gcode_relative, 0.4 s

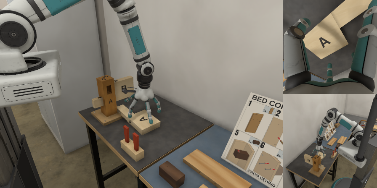R 519 185 885, -3 12 -99, 96 28 1, 152, tips 0 -84 147, 112 -36 130, 49 68 147, -50 68 147, -113 -37 129. Base. Camera 220 -682 1434, 29 85 -44, 94 -34 -4

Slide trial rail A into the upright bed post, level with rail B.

G91 G1 X-0.4 Y-0.5 Z-13.8 A0.0 B0.0 C-0.3 S152.2
